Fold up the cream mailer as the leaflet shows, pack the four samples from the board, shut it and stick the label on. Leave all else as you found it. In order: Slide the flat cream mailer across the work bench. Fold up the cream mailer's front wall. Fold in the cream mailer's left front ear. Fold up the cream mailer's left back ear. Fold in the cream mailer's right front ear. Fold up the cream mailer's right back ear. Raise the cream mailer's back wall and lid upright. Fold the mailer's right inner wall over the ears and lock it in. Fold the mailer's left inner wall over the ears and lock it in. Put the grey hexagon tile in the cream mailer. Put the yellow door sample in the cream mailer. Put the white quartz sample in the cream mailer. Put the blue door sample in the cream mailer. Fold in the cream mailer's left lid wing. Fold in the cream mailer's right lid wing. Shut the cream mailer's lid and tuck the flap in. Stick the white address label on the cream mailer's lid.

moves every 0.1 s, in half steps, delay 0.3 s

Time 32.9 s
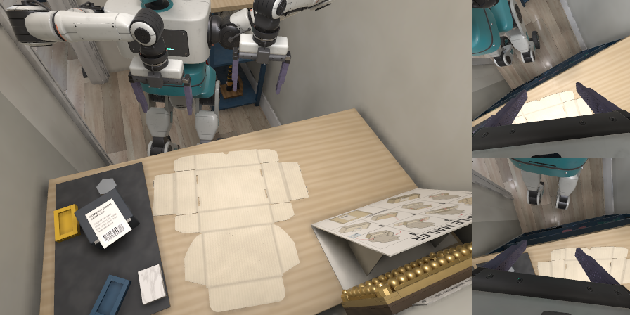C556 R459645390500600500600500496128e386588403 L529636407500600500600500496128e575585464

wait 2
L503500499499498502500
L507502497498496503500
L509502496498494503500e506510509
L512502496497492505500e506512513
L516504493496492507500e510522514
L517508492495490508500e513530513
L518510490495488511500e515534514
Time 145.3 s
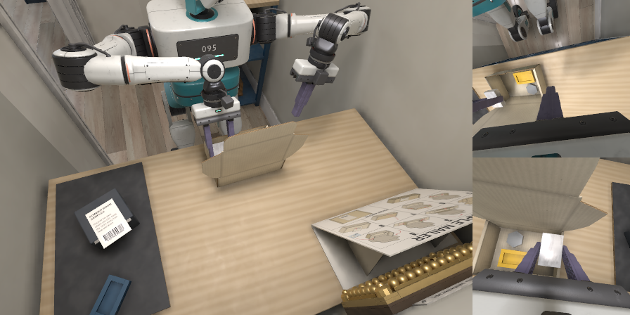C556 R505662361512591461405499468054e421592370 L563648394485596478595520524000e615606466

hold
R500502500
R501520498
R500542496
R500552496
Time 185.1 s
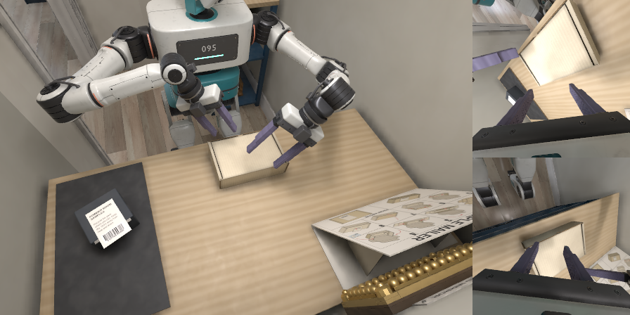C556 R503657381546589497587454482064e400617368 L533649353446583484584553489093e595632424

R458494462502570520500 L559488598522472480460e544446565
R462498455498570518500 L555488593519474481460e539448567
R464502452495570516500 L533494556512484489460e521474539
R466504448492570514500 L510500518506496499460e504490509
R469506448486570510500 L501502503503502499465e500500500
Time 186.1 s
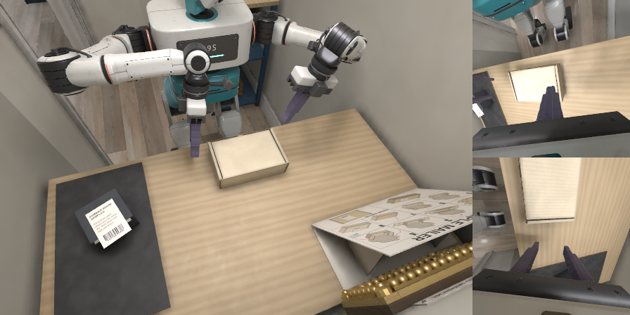C556 R480655360489594467508468406064e412595370 L552643383471595491591530527000e608617442

R468504449464562501500e543464518
R468504449462560500500e548470518
R470502450458558500500e547486511
R470504450456556499500
R468506449452554498500
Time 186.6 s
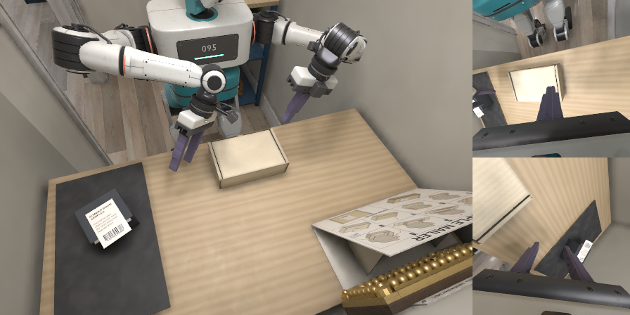C556 R471656345462582457456443431064e423584375 L552643383471595491591530527000e608617442

R468504449449550499500
R468502449446546497500
R468504449444544496500
R468504449441540496500
R470504450439538495500
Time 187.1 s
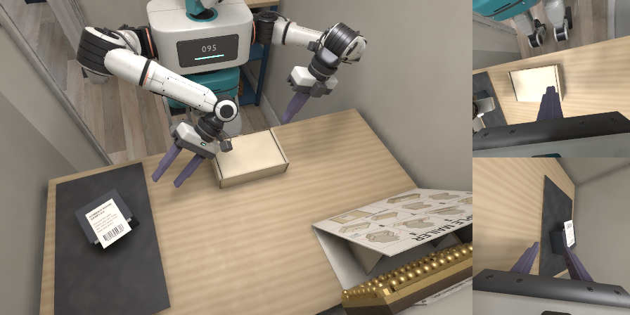C556 R462657331437560451434425493064e435584375 L552643383471595491591530527000e608617442

R470506450438534494500
R466508448438528497500
R453522440458518500500
R443536436479508499500
R462528460
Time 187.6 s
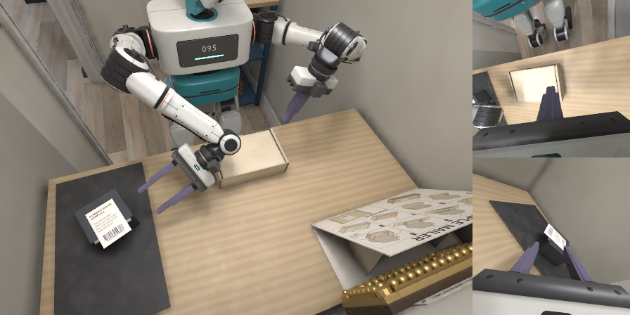C556 R453658317420534450440443557064e446594373 L552643383471595491591530527000e608617442

R487510487498498499500
hold
hold
R483500489
R465500481
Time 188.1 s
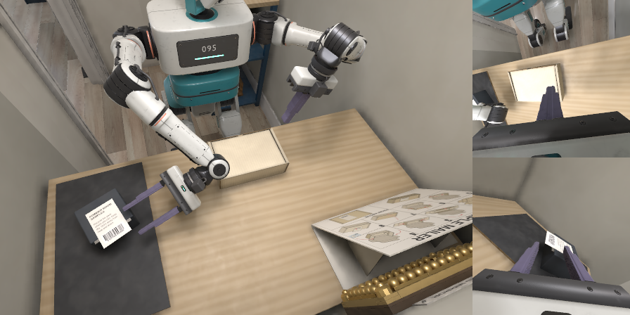C556 R444663307417526450444453568064e445603370 L552643383471595491591530527000e608617442

R458502476
R460502477
R461502476500498500500e460504492
R463498477500498500460e457510490
R479480485500500500460e472498496
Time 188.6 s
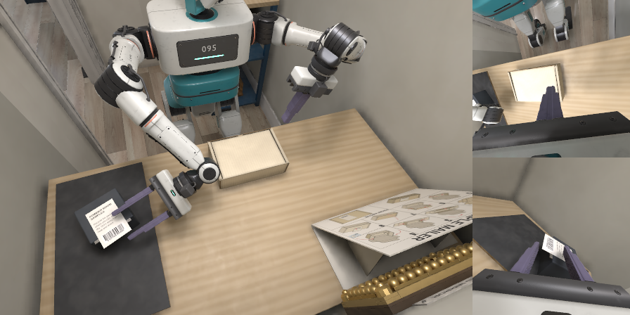C556 R436664303417527450444453568064e441602369 L552643383471595491591530527000e608617442

R498462492500500500460
R505470496
hold
R500500500500500500460
R500500500500500500475
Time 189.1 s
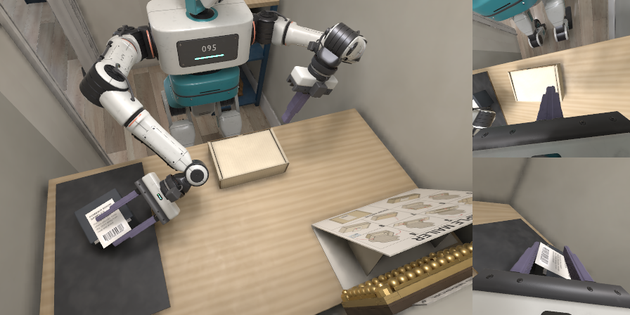C556 R431658298418527449443453568056e433601368 L552643383471595491591530527000e608617442

hold
hold
hold
R500498500
R504486498
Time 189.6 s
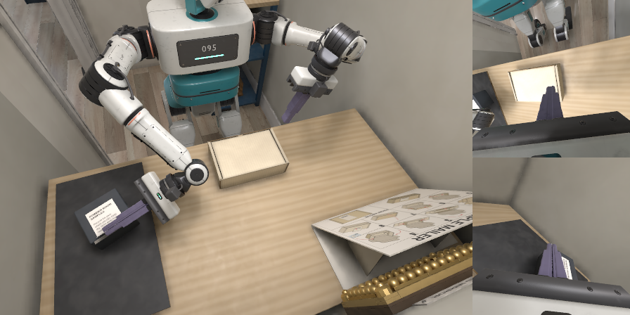C556 R431658298418527450443453568000e433600368 L552643383471595491591530527000e608617442

R506470494
R505446496
R498426503
R505408503
R520402503500498500500
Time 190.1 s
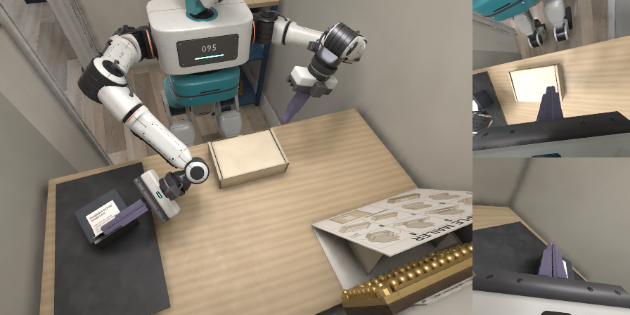C556 R431654298418527450443453567000e433599368 L552643383471595491591530527000e608617442

R543430518505488496500
R559466534510476487500
R556490539516464482500
R551502539523456479500
R549506538525452478500
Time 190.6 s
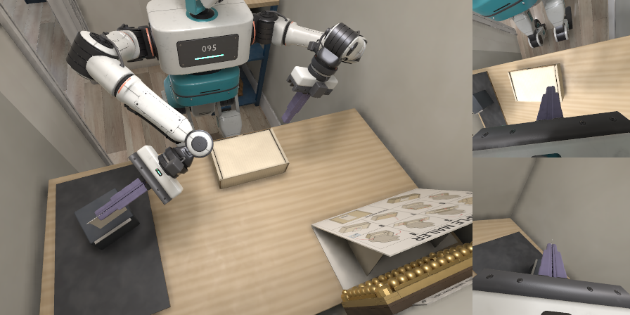C556 R438632301423531445437453562000e431586373 L552643383471595491591530527000e608617442

R551506539526450481500
R552508537528448485500e426488524
R554508538529448487500
R555506541527446491500
R555508541524444496500
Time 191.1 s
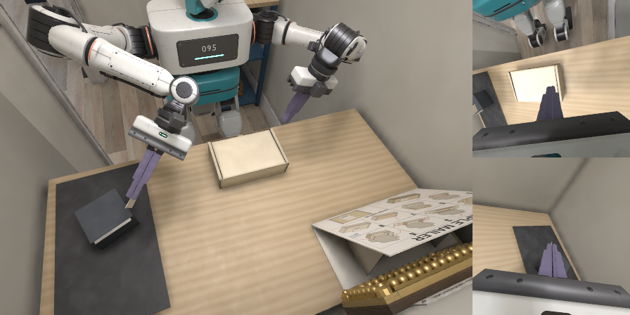C556 R453632312460557428411459517000e412577380 L552643383471595491591530527000e608617442

R555508541520444498500
R558508543517444499500
R558508543512442500500e468516506
R560508544506440501500
R560506544502440501500
